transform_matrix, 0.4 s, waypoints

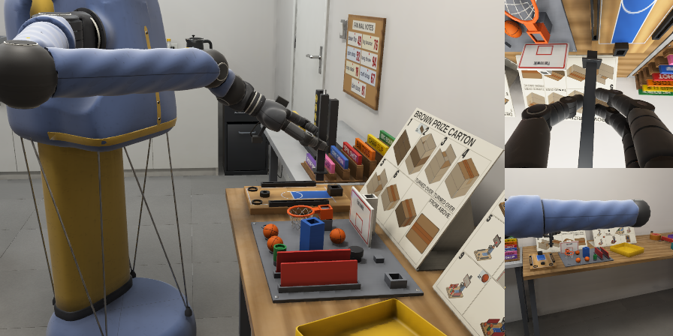R 779 -31 188, 73 46 -50, -53 85 1, 14, tips 0 -18 176, 15 18 177, -15 18 177. Base. Camera 1294 -1224 534, -49 82 -31, 86 52 2
matrix: -0.429 -0.533 0.729 0.779 -0.262 0.846 0.465 -0.031 -0.865 0.008 -0.503 0.188; gripper: 0.014; thumb: 0.000 -0.018 0.176; index: 0.015 0.018 0.177; middle: -0.015 0.018 0.177
base: 0.000 0.000 0.000

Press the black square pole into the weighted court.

matrix: -0.404 -0.621 0.672 0.769 -0.307 0.784 0.540 0.059 -0.862 0.011 -0.507 0.191; gripper: 0.000; thumb: 0.000 0.000 0.168; index: 0.015 0.003 0.171; middle: -0.015 0.002 0.171
